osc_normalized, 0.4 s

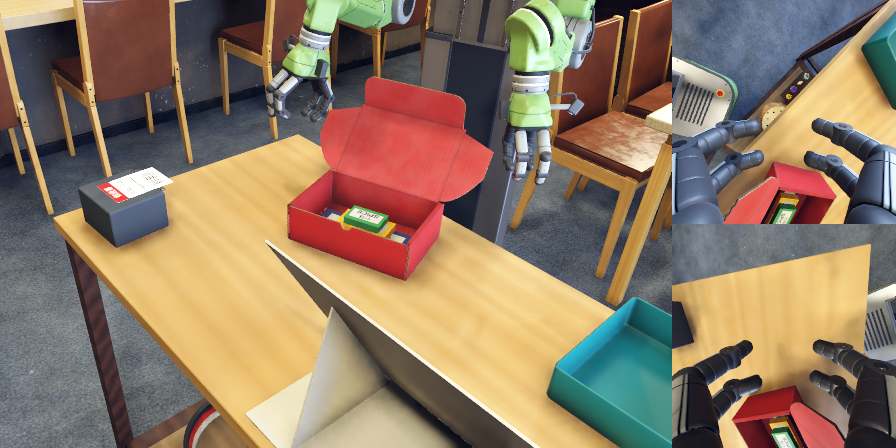R 369 -240 137, 18 -17 -97, -89 39 -24, 64, tips 19 -42 144, 18 39 141, -18 36 138, -18 -32 131. L 363 235 138, 18 17 -97, 88 41 23, 51, tips 19 36 137, 18 -32 131, -18 -29 131, -18 30 131. Base. Camera 1378 396 672, -74 -38 -56, -48 87 4

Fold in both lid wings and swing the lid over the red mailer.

[-0.055, 0.025, -0.060, 0.016, -0.072, -0.060, 0.20, 0.000, 0.039, -0.051, 0.000, -0.039, -0.049, 0.000, -0.040, -0.031, 0.000, 0.038, 0.002, -0.055, -0.030, -0.067, -0.010, -0.079, 0.058, 0.39, 0.000, -0.033, -0.021, 0.000, 0.039, 0.003, 0.000, 0.042, 0.001, 0.000, -0.036, 0.001, 0.000, 0.000, 0.000]
